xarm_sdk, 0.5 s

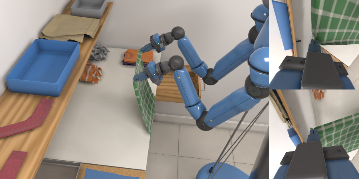R 677 -200 1116, 82 14 -55, -54 -9 -83, 2. L 627 85 1125, 83 4 -55, -55 -2 -84, 2. Base. Camera 263 1355 2083, 22 -76 -62, -95 -30 2
right.set_servo_cartesian([676.6, -199.6, 1116.4, -123.5, 0.2, -80.2])
right.set_gripper_position(22)
left.set_servo_cartesian([627.1, 84.5, 1125.0, -123.3, 0.3, -87.5])
left.set_gripper_position(22)
base.move(0.0, 0.0, 0.0)

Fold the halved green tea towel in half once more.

right.set_servo_cartesian([738.2, -189.2, 1102.6, -124.5, 0.1, -80.1])
right.set_gripper_position(0)
left.set_servo_cartesian([688.2, 96.3, 1110.4, -124.2, 0.1, -91.0])
left.set_gripper_position(0)
base.move(0.1, 0.1, 0.0)
